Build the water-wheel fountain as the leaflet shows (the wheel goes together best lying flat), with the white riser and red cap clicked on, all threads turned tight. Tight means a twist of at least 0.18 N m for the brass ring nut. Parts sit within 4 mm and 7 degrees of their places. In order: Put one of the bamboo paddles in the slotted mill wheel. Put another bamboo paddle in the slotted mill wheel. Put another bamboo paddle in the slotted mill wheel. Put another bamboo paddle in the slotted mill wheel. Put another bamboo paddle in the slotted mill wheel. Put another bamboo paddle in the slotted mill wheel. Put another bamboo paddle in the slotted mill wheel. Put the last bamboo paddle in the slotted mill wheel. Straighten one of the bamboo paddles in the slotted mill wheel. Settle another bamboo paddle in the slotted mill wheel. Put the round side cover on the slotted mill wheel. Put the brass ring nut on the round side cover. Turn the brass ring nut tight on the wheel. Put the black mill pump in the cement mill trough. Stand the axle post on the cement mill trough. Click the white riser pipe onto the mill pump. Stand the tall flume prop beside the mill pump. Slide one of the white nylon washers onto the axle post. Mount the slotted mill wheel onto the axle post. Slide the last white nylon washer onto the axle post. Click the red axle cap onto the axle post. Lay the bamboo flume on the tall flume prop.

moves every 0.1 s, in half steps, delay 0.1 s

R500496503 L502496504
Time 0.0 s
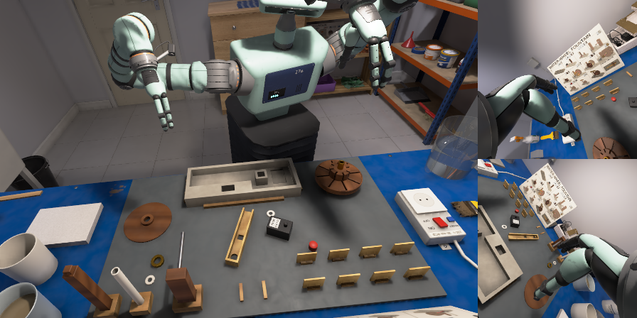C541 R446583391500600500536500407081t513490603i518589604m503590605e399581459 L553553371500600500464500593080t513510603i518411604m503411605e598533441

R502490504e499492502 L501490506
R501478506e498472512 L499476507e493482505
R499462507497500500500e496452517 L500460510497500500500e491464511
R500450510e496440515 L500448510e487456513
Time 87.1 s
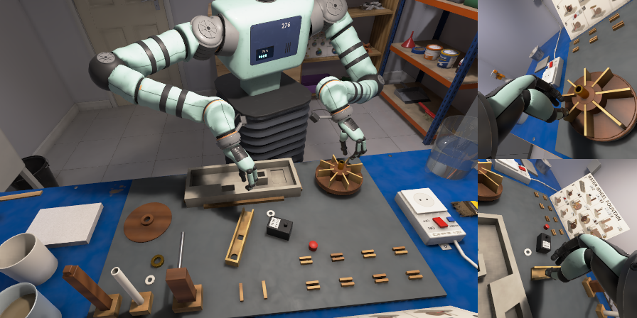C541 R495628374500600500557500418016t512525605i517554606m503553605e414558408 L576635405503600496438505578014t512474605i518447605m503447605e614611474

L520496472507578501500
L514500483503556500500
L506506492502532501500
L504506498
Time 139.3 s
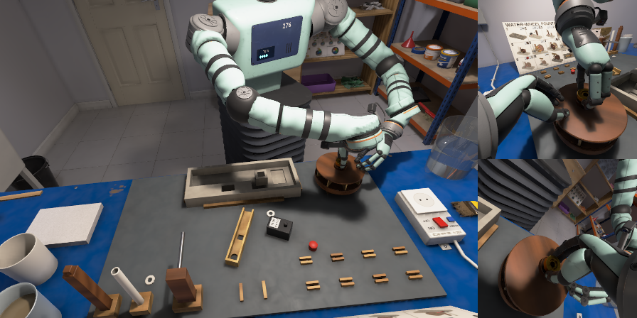C541 R568636398499600499537501593026t511520604i518559605m503559604e493581395 L581638398433574499506506600016t513475605i518446606m503446605e632603492

R497498500500608497500t505517496i499489498m500497500
R497498500500606497500t505512497i499492498m501498499 Lm499495503
R496498502501604498500t504507499i499495499m501500500
R496500505501602498500t503505499i500496499
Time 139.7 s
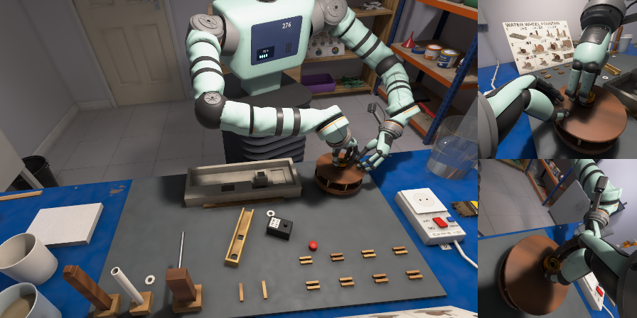C541 R568636398499600499593502536027t512520604i518560605m503559605e476579390 L582637398433574499506506600016t513475605i518446606m503445605e632603492

R497498503500602497500i500494499m500499500
R499498502500604497500t502509498i500491498m500497499
R500498503498608499500t503512497i499489498m500496499 Lm499495503
R500498503498610499500t503514497i499488498m500495499
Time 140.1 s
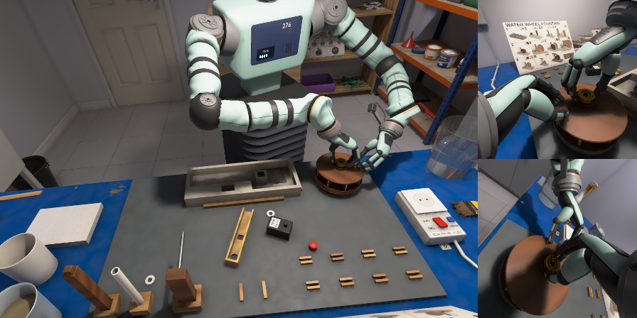C541 R567636398499600501592501461028t513520604i518561605m504560605e474582391 L582637398433574499506506600016t513475605i518446606m503446605e632603492

R499498502498608499500t503515496i499487497
R499498502497588500500t502514497i499488497
R500498500496560502500t502512497i500490498m500497499
R500498500499534502500t502511497i500492498 Lm499495502
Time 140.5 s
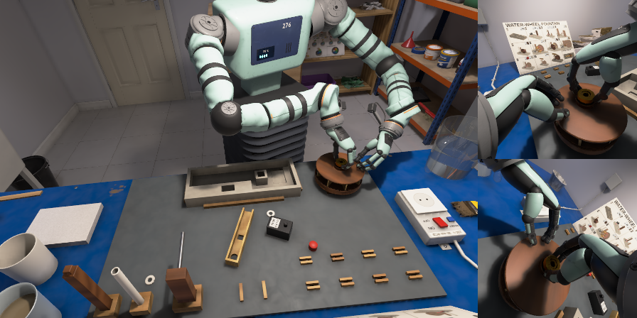C541 R568636399501600501539501408027t513520604i517560605m503559605e486590396 L582637398433574499506507600016t513475605i518446606m503446606e632603492

Rt502510498m500498499
Rt502509498i499493498
Rt502510498i499492498
Rt502512497i499491498
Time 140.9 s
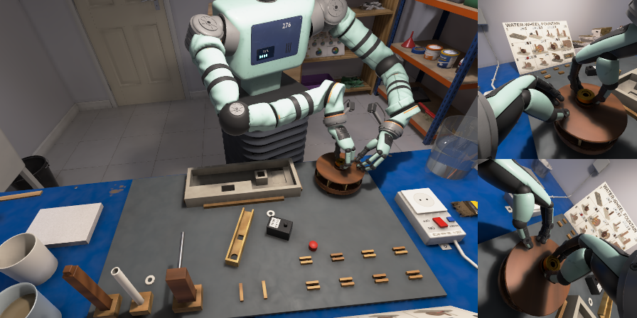C541 R568636399500600501525500403027t513519604i518560605m503559604e490591398 L582637398433574499506506600016t513475605i518446606m503446605e632603492

Rt502513497i500490498m500497499
Rt503514497 Lm499496502
R500498497
hold
R500498500
Rt502513497i499492498
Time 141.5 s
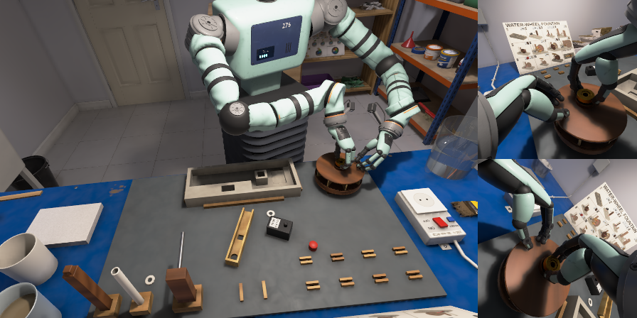C541 R568636398500600500525500403027t513519604i518559605m503559604e490591398 L582637398433574499506507600016t513475605i518446606m503446605e632603492

Rt502512498m500498500
R500498500500498500500t502507499i500495499m500499500
R500498500500492500500t501501500i500499500m500499500
R499498502500480500500t500499500i501501500m500501500
R499498502500460500500t500499500i500502500m500502500 Lm499497502
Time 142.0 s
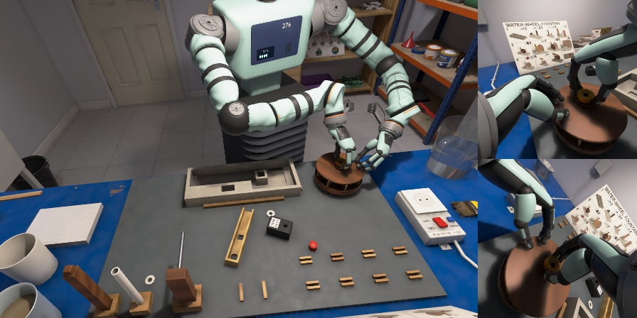C541 R568636398500600500530500405029t513518605i517560605m503559605e490591398 L582637398433574499506506600016t513475605i518446606m503446605e632603492

R499498502500438500500t500498500i500502500m500503500
R497498500500416500500t500498500i500502500m500503500e442470473
R497498500500400500500t500498500
R497496500501396498500t500498500
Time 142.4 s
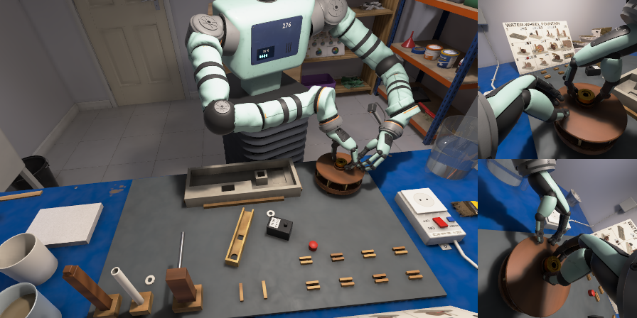C541 R568636399499600500574501433034t513516605i518563605m503562605e481587394 L582637398433574499506507600016t513475605i518446606m503446605e632603492

R497498500503394500500i500501500m500501500
R497498500503396500500i500501500
R498496499503398500500m500501500
R499496494503398500500
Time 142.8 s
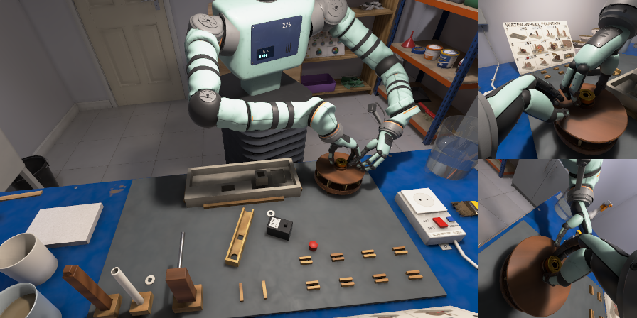C541 R567636399498600499600502506036t513515605i518564605m503563605e474578389 L582637398433574499506506600016t513475605i518446606m503446605e632603492

R501496498504396498500
R500496503504394498500
R500496503503396500500
R500496503502396501500
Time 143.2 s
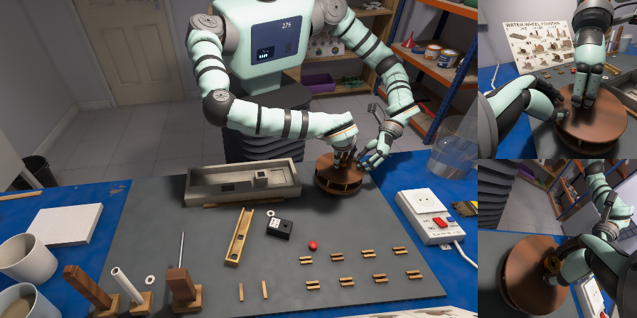C541 R568636398500600499566501575037t512514605i518564605m503564605e482579391 L582637398433574499506506600016t513475605i518446606m503446605e632603492

R500496503502396501500
R499498504500394500500
R497496503500404500500
R497496503499428502500
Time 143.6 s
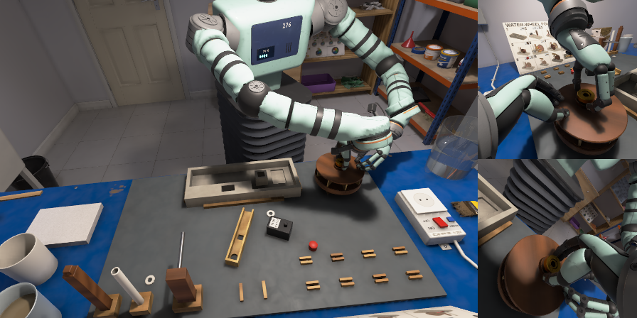C541 R568636398501600500494500600037t512514605i518564605m503564605e503578399 L582637398433574499506507600016t513475605i518446606m503446605e632603492

R497496503497452503500 Lm499496502
hold
R497498500499494502500
hold
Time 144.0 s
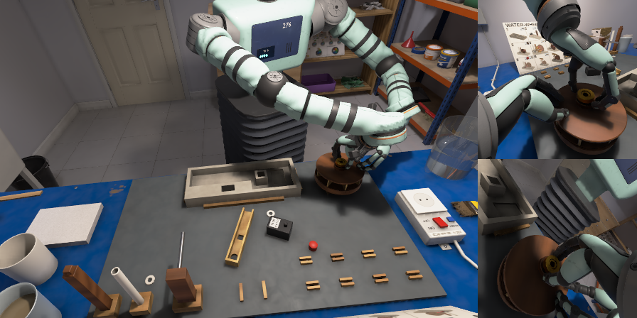C541 R568636398500600500466500594037t512514605i518564605m503564605e515576406 L582637398433574499506507600016t513475605i518446606m503446605e632603492

hold
R496496502500504500500t500505500i500496500m501496500
R496496502500510500500i500495500
R497498500500522500500m500496500
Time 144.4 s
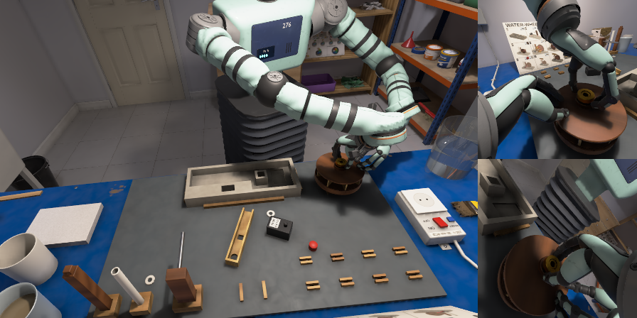C541 R568636398500600500467500594033t513517605i518562605m503562605e515576406 L582637398433574499506507600016t513475605i518446606m503446605e632603492

R497498500500540500500t501509498i500495499
R497498500500568500500t502520495i499488497m500495499e431508458 Lm500497502
R497498500501594498500t503527491i499483495m500493498
R496498502501606498500t503522493i499486496m500495498
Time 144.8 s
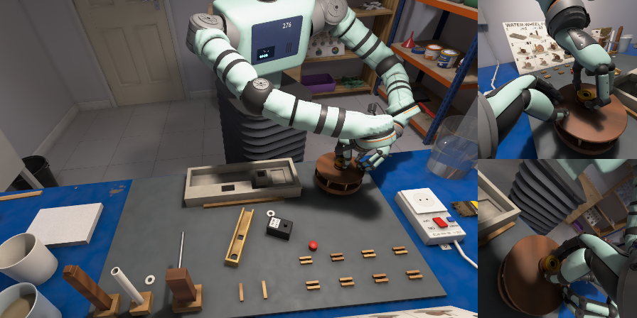C541 R568636398499600499507501600027t512520604i518560605m503559605e506578400 L582638398433574499506507600016t513475605i518446606m504446605e632603492

R496498502500608497500t503520495i499487497e394508462
R496498502500608497500t504516496i499489498m501497499 Lm499496502
R496498502501608498500t504513497i499492498m501498500
R499498502501606498500t504509498i500494499m500499500
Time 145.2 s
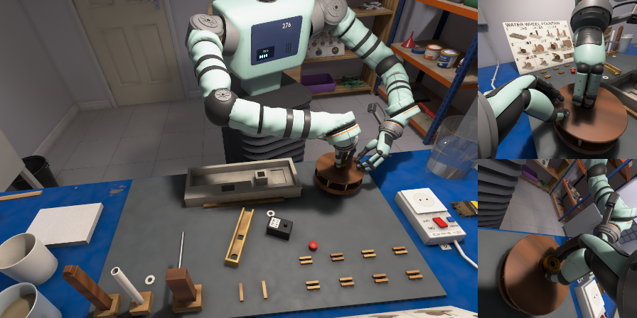C541 R568636398499600499571502570026t511520604i518560605m503558604e483579391 L582638398433574499506506600016t513475605i518446606m504446605e632603492

R497500503500600497500t503505499i500496499m500499500
R498500506500598497500t502504499m500500501e474510500 Lm499497502
R499498504501600498500t502505499
R500498503500604497500t503507499i499494499m500498499
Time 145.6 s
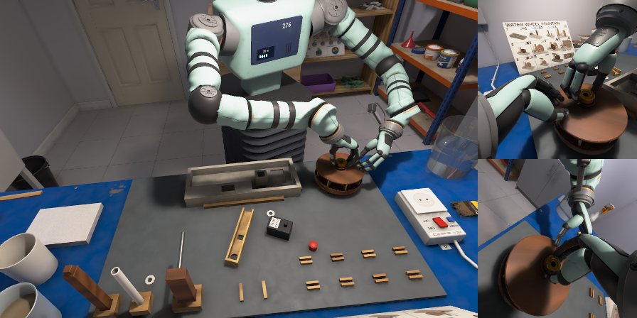C541 R568636398498600500600502491028t511519604i518561605m503560606e474575389 L582638398433574499506506600016t513475605i518446606m504446605e632603492

R500498503497608497500t503510498i499492498m500496498
R502498501497610497500t503511498
R502496501498608499500t503512498i500491499 Lm499496502
R502496501497590500500t503513497i500491498
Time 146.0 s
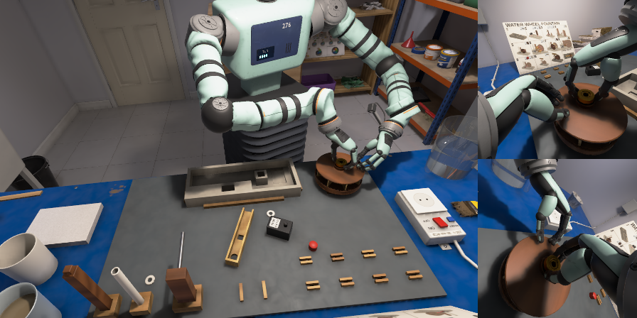C541 R568636398500600501562501421028t512519604i517560605m503559605e480584392 L582638398433574499506506600016t513475605i518446606m504446605e632603492

R502496501497564500500
R500496500497536500500t503512497i500493498
R500498500497514500500t503510498i500494499m500498500
hold
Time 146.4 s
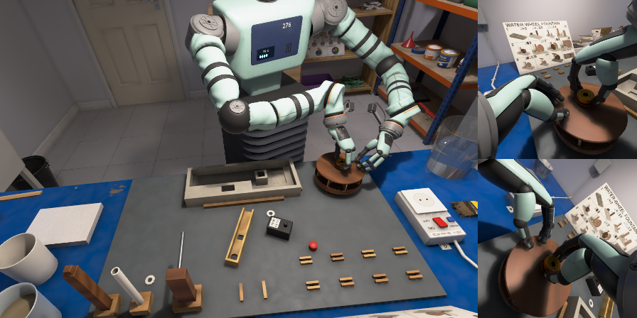C541 R568636399500600500525500403027t512519604i518560605m503559605e490589397 L582638398433574499506506600016t513475605i518446606m503446605e632603492

Lm499497502
Rt503509498
R500496500500496500500t501504500i500497500m500499500
R500496500500490500500t500499500i500501500m500501500
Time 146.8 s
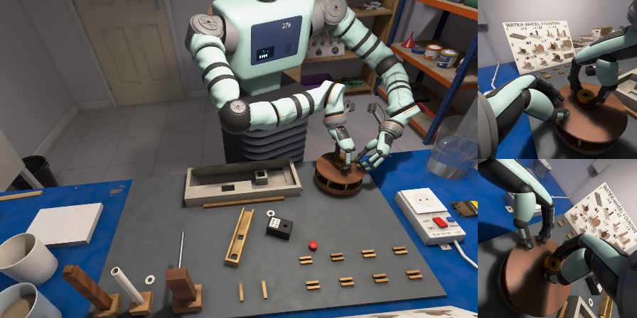C541 R568636399500600500525500403028t512519604i518560605m503559605e491590398 L582637398433574499506506600016t513475605i518446606m503446605e632603492

R500498500500472500500
R500498500500450500500t500499500i500502500m500502500
R499498502500428500500t500498500i500503500m500503500
R497498500500408500500t500497500i500503500m500504500
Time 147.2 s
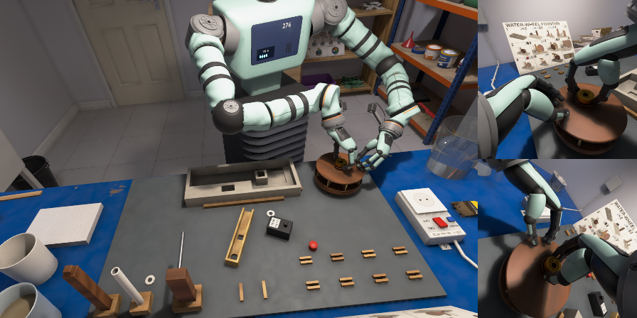C541 R568636399500600500552500414032t512517605i518562605m503561605e486588395 L582637398433574499506507600016t513475605i518446606m503446605e632603492

R497498500500398500500
R497498500502396501500
R498496499503396500500
R498496499503398500500
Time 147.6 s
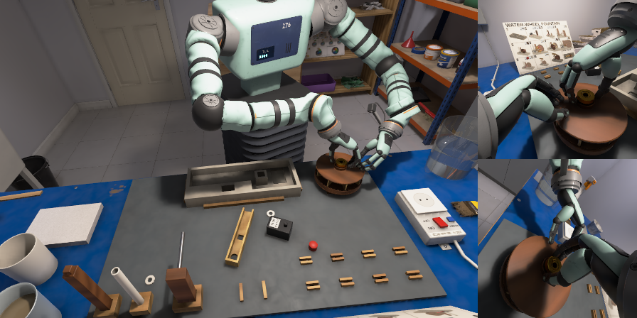C541 R568636399498600499594501465037t512515605i518564605m503564605e475581390 L581637398433574499506506600016t513475605i518446606m503446605e632603492

R498496496501400498500t501500500
R500496497501400498500
R501496498503398500500
R502496501503396500500
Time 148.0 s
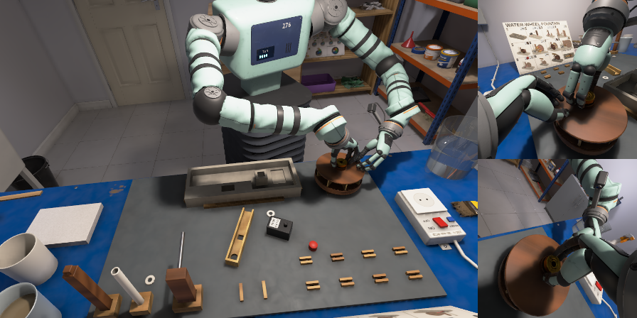C541 R568636398499600498588502548037t513514605i518564605m503564605e477576389 L581637398433574499506506600016t513475605i518446606m503446605e632603492

R500496503503394500500
R499496504502394501500
R499496504502394501500
R500496503502396501500
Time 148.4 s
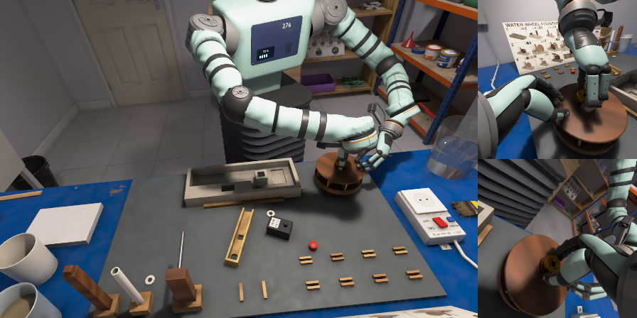C541 R568636398500600500527500596037t513514605i518564605m503564605e494579394 L581637398433574499506506600016t513475605i518446606m503446605e632603492

R500496503499412502500
R497496503499434502500
R496496502499460502500
R496496502499484502500
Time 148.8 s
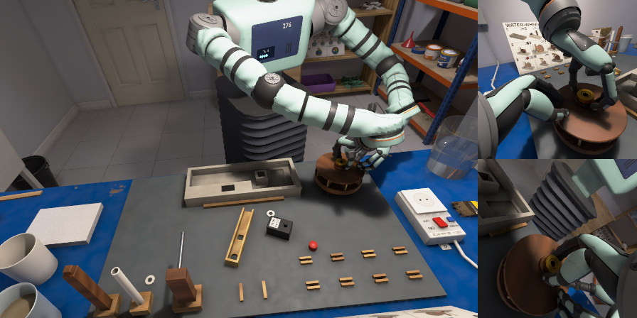C541 R568636399501600501469500595037t513514605i518564605m503564605e513577404 L582637398433574499506507600016t513475605i518446606m503446605e632603492

R496498502
hold
hold
hold
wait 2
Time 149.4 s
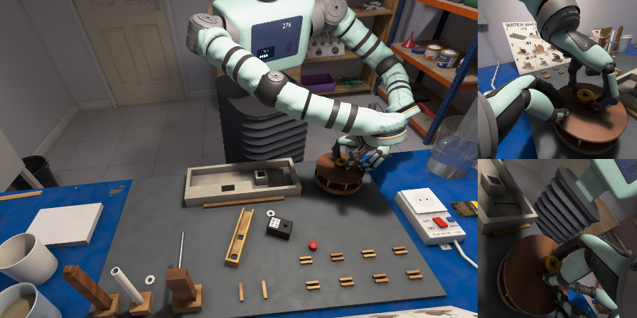C541 R568636399500600500465500594037t513514605i518564605m503564605e515576406 L582637398433574499506507600016t513475605i518446606m503446605e632603492

hold
R496498502500504500500t500504500i500496500m500496500
R496498502500510500500t500505500i500495500m500495500
R496496502500522500500t500502500i500499500m500499500
R497496500500538500500t500509498i500495499m501498499
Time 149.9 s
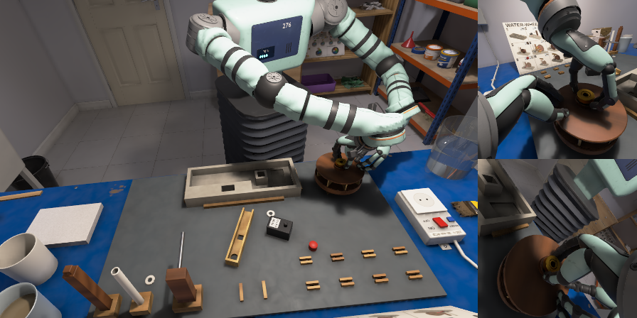C541 R568636399500600500471500596031t513517605i518561605m503561605e514577405 L582637398433574499506507600016t513475605i518446606m503446605e632603492

R497498500500568500500t502519495i499489497m501495498
R496498502501594498500t503525493i499485496m500492498
R496498502500606497500t504524493i499485496
R496498502500608497500t504522493i500487496m500496499e394508462 Lm500496502
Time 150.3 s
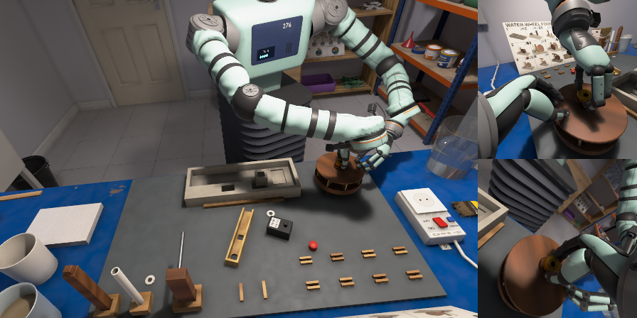C541 R568636398499600499517501599027t511519604i518559605m504558604e500580397 L582637398433574499506507600016t513475605i518446606m503446605e632603492

R496498502501608498500t504519494i500489497m501498499
R497498503501608498500t504515496i499491498m501499499
R497498503500604497500t505512498i499493499m500499500
R497498503500600497500t505510498i499494499m500499500e462478489
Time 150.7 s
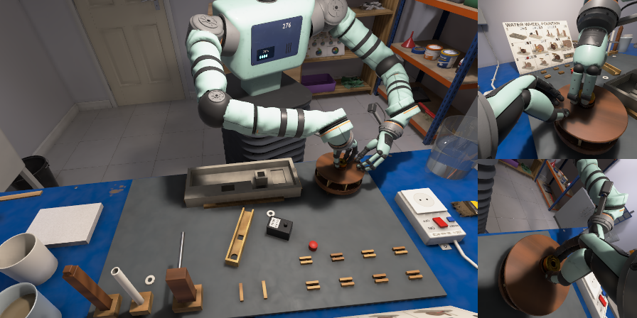C541 R568636398498600499589502546027t511520604i518560605m504559604e479579390 L582638398433574499506506600016t513475605i518446606m504446605e632603492

R498498506501600498500t504510498e473518504
R499498507501604498500t503508499i499494499m500499500
R500498503500608497500
R500498500497610497500t502509498i500493498m500497499 Lm499497502
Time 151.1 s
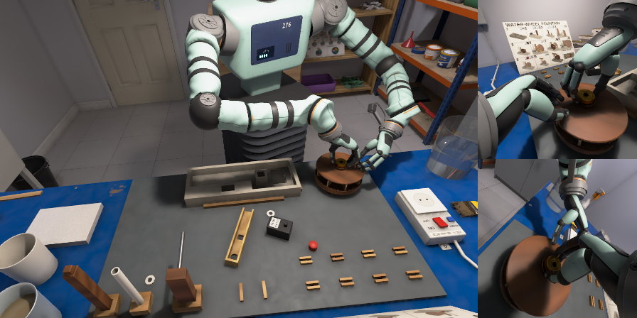C541 R568636399498600501598502480028t512520604i518560605m503560605e474580390 L582638398433574499506506600016t513475605i518446606m504446605e632603492

R500498500497610497500
R500498500498608499500t501508498 Lm498497501
R500498500497588500500t501509498i499492499
R499498502496562502500t502513497i499491498m500496499
